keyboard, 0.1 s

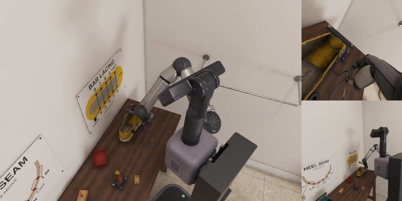R -33 997 759, -16 98 -9, 54 17 83, 0, tips 15 34 91, 16 41 91, 5 38 53, -8 36 47. Base. Camera 1098, 0 73 69, 100 0 0

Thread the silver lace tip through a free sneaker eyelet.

> d2 f7 w2 i1 e2
